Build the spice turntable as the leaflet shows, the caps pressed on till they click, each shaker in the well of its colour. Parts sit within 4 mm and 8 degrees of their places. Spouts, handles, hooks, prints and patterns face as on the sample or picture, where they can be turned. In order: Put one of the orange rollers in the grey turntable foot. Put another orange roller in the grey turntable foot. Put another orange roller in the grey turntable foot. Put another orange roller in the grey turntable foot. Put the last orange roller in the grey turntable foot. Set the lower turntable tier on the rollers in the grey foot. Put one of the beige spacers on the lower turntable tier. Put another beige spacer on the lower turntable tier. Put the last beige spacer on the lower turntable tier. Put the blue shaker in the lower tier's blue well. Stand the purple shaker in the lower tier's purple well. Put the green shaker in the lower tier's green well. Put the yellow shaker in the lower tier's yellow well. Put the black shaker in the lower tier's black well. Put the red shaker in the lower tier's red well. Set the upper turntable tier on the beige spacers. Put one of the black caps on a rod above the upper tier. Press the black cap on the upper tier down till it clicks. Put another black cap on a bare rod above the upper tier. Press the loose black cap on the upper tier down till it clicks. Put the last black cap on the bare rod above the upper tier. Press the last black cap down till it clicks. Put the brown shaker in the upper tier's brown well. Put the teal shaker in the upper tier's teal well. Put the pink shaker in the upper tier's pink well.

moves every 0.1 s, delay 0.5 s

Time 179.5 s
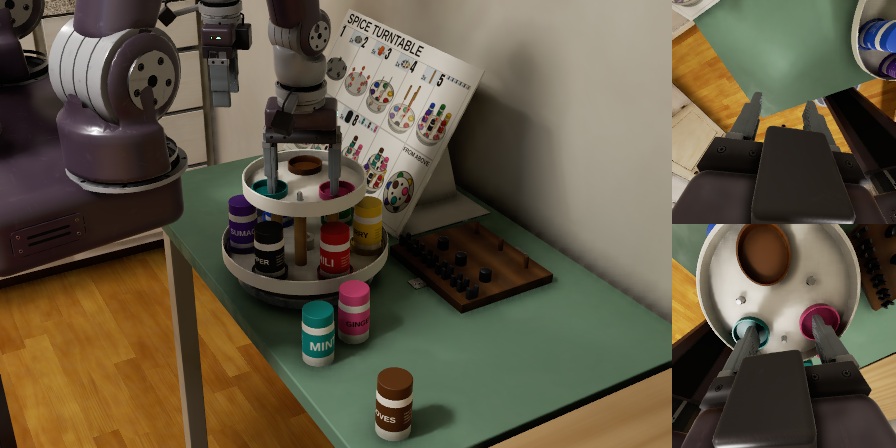C529 R489636529501600504600499497077e473515504 L454628596500600500492500400060e425512572

R530493510499504500500
R532496510499504500500
R527498508499503500500
R519498506500502500500
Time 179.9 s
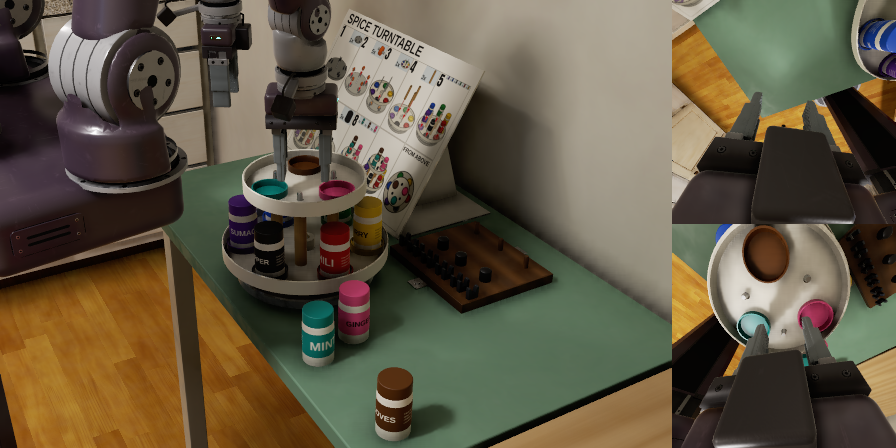C529 R490630529501600504600499497036e470511501 L454628596500600500492500400060e425512572

R518499506500503499500
R524501508500504499500
R533505511499504500500
R541509514499505500500
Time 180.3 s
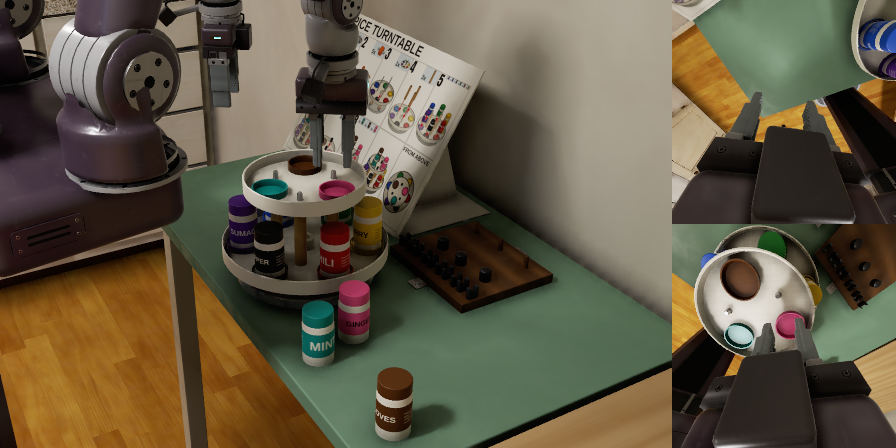C529 R501627533501600503600500491031e475512501 L454629597500600500492500400060e425512572

R542514514499506500500
R538518512500506500500
R528518509500504499500
R518515506500503499500
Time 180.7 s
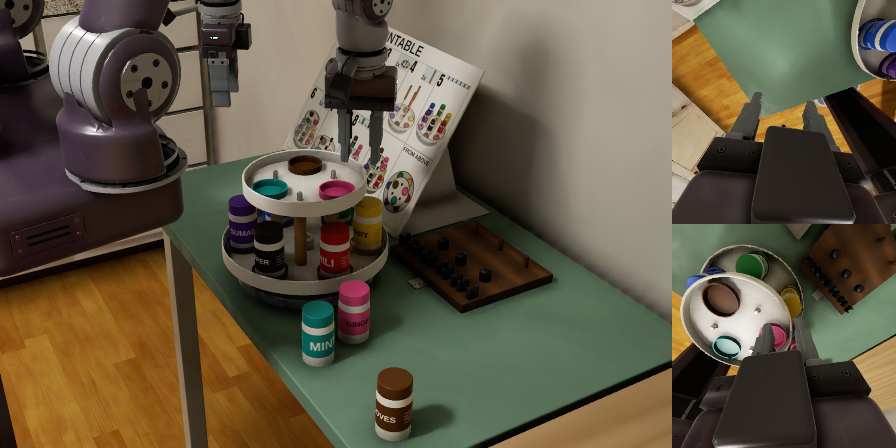C529 R511627536501600503599500486031e480516503 L454628596500600500492500400060e425512572

R513514505500503499500
R513516505500503499500
R516523505500503499500
R518532506500504500500
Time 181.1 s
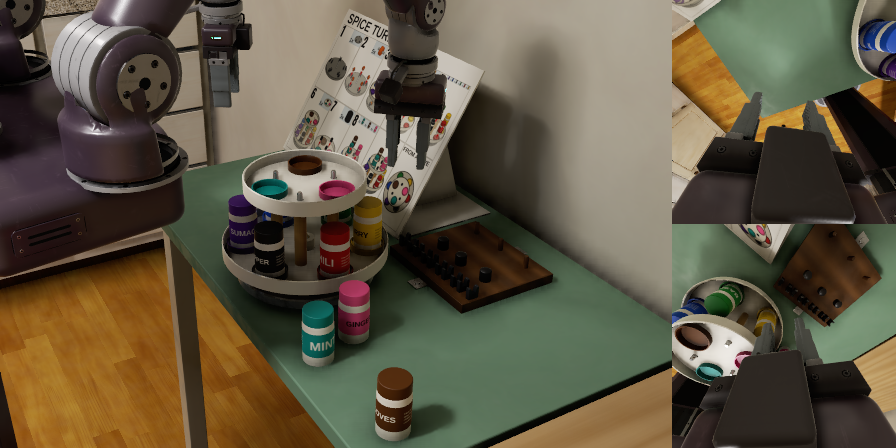C529 R529633543499600501598501479031e492528508 L455629597500600500492500400060e425512572

R516537505500505500500
R511535503500505499500
R505527501500504499500
R501517500
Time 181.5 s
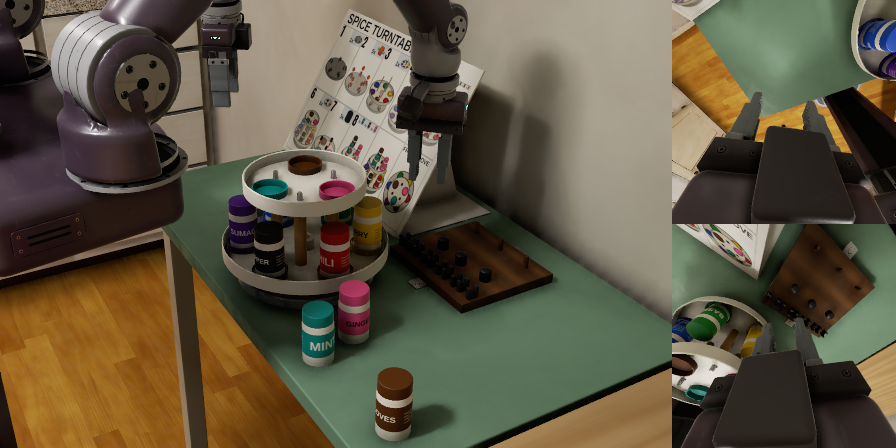C529 R536640545500600500597500474031e497537511 L454628596500600500492500400060e425512572

R499509500500501499500
R499504500
R499501500
hold
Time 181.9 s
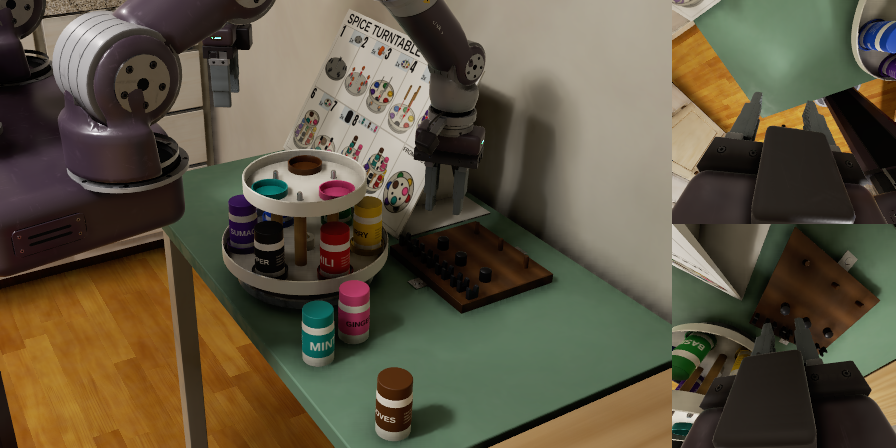C529 R543655548499600499595500468031e503552514 L455628597500600500492500400060e425512572

hold
hold
R500506500
R500513500500500501500
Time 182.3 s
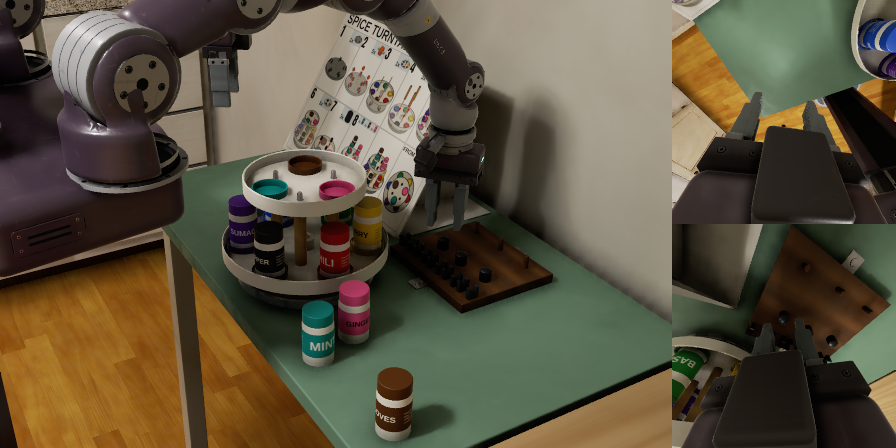C529 R543660548500600499594500466031e503557515 L454628596500600500492500400060e425512572

R500516500
R499514500
R499512500
R499510499
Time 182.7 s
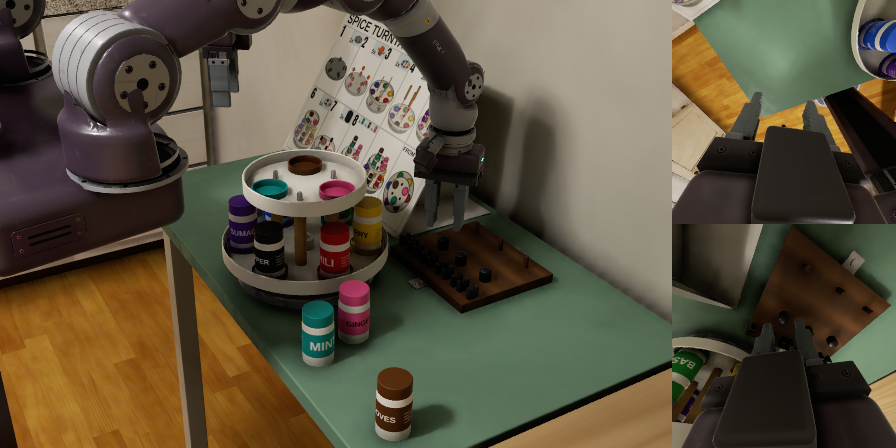C529 R543660548500600499594500466031e503557515 L454628596500600500492500400060e425512572

R499506499
hold
hold
R499499499500500500469
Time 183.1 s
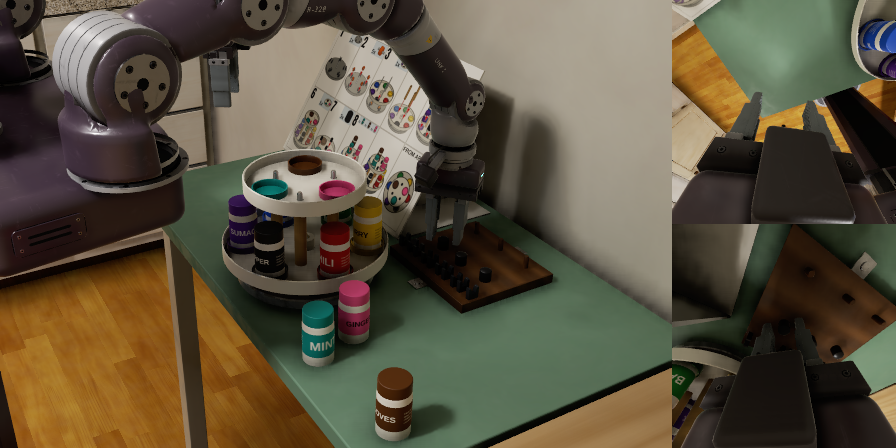C529 R543667548499600499594501466031e504563516 L454628596500600500492500400060e425512572

hold
hold
hold
hold
hold
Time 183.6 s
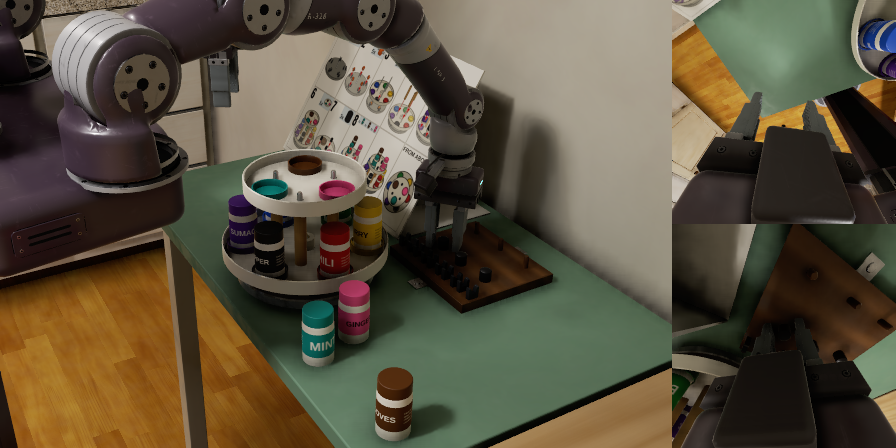C529 R544670548499600499594500466031e505566516 L454628596500600500492500400060e425512572

R499490500
R499483500
R499481499
R497481499
R493475498
R488468498
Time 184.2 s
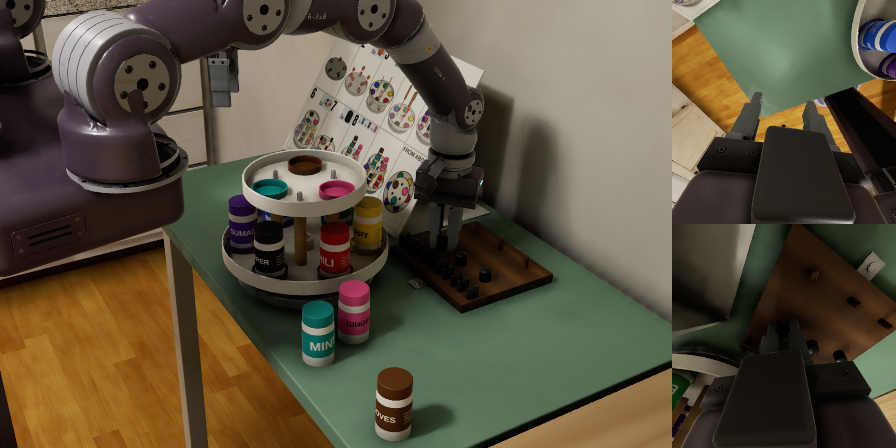C529 R543670548499600499594501466017e505566516 L454628596500600500492500400060e425512572

R482463498
R478463497
R480470497
R484479497
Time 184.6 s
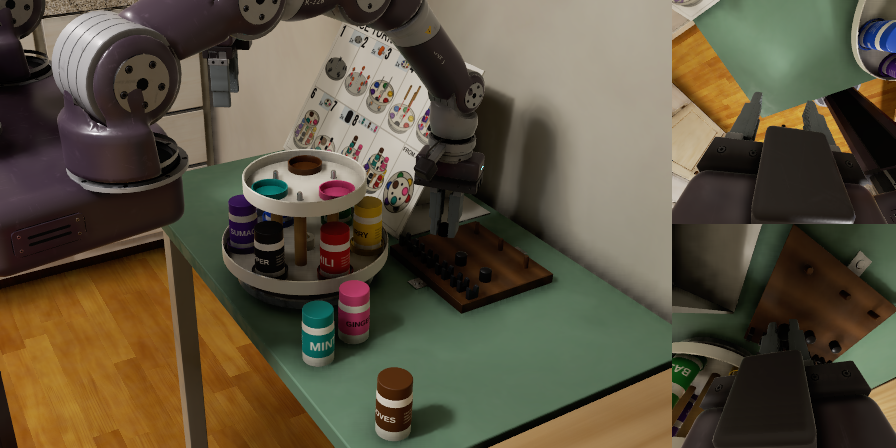C529 R543662548499600499594500466017e504559515 L454628596500600500492500400060e425512572

R486483498
R485482498500500500500
R477476497
R469470496
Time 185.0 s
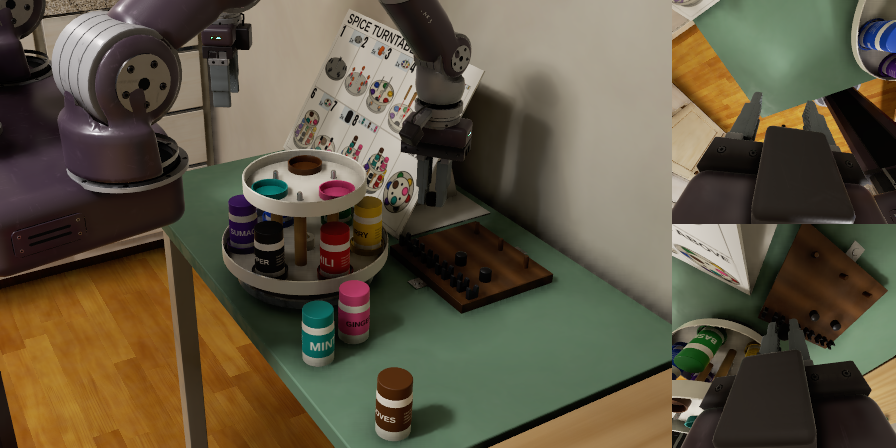C529 R536648547500600499594500466017e499544514 L454628596500600500492500400060e425512572

R464472495
R464478495
R471487496
R478495497
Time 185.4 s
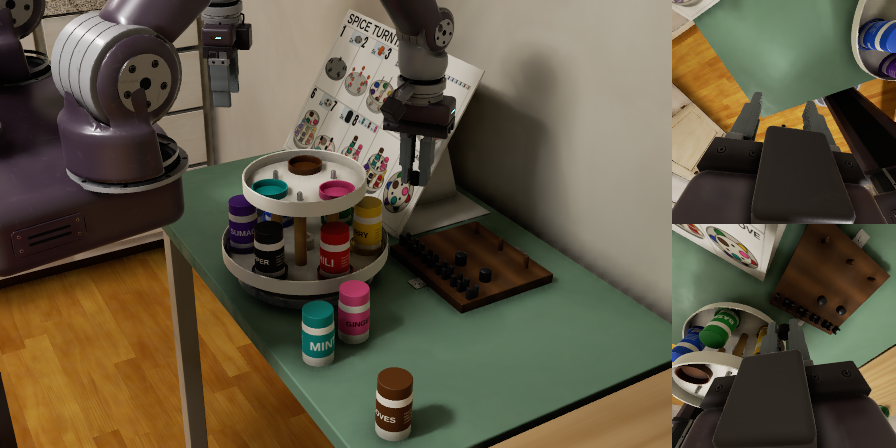C529 R530640547500600499594500466017e494535512 L455629597500600500492500400060e425512572

R479499498500500500500
R475499497
R465499495
R460498495
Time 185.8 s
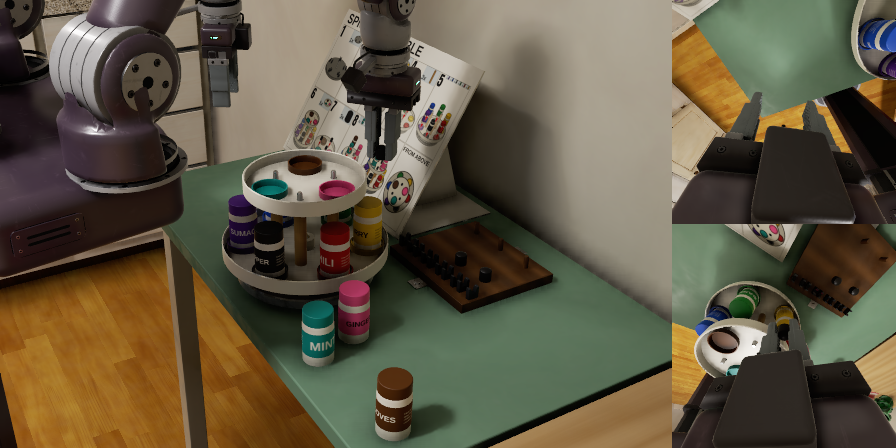C529 R516629545500600499594499466017e483522509 L454628596500600500492500400060e425512572

R464498495
R472498496
R478499497
R480500498
